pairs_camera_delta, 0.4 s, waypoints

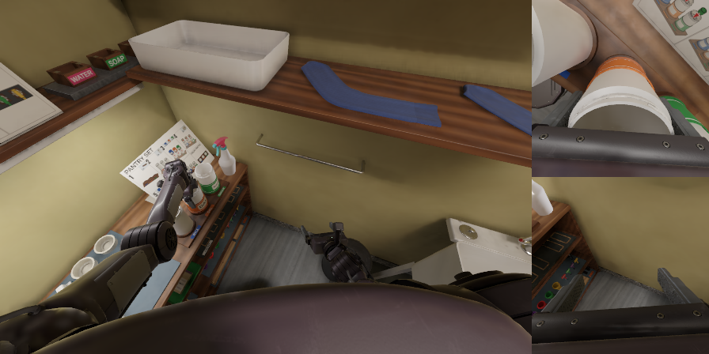R 199 195 684, -9 -25 96, 99 -10 7, 104. L -355 94 867, 0 60 80, -24 -77 59, 105. Base. Head -7 53. Camera 1649, 0 -60 -80

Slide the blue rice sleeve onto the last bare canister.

R: position x=+0 y=+0 z=+0 rotation rx=+0.1 ry=+0.0 rz=+0.0 | L: position x=+0 y=-9 z=-12 rotation rx=+0.0 ry=+0.1 rz=+0.0 grip=+3 | base forward=+0 left=+0 turn_left=+0.0
